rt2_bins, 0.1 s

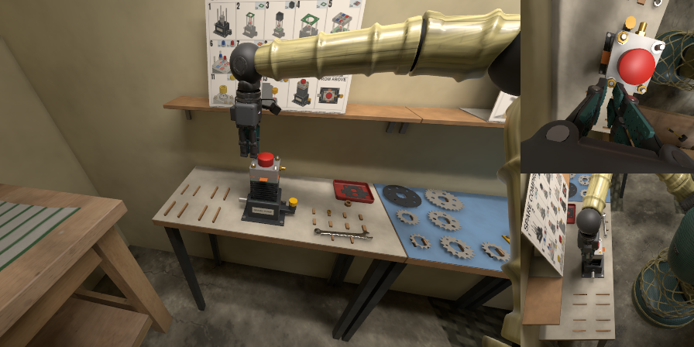R 671 44 224, 0 1 -100, -98 21 0, 12. Camera 138 1 509, 82 2 -57, 2 -100 0

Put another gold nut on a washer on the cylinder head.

0 130 127 128 128 128 100 255
